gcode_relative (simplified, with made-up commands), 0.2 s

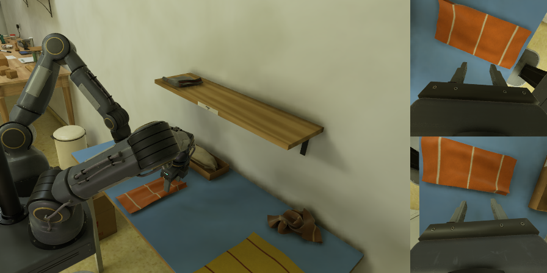R 458 -175 84, 4 27 -96, 95 28 12, 56. L 391 -15 83, 16 -18 -97, -95 -29 -11, 53. Base. Camera -74 -911 784, 60 64 -48, 75 -66 6

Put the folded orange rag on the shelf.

T1 G91 G1 X-13.7 Y4.1 Z-6.7 A0.2 B3.1 C-6.4 S55.8
T2 G91 G1 X13.4 Y2.0 Z-6.7 A-1.8 B2.5 C-6.8 S57.5
